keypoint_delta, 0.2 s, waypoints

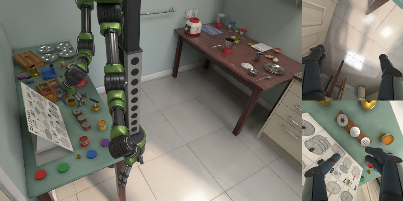R -413 834 891, 0 100 0, 100 0 -8, 59, tips 0 -39 145, 12 37 146, -12 37 146. L -31 885 498, 2 99 -14, 57 11 82, 126, tips 0 75 145, 12 -74 147, -12 -74 147. Base. Camera 1012, 4 66 75, 100 -6 0

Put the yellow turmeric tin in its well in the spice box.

R520512495497500487506498515t500500499i500500500m500500500 L500500500 B500500500
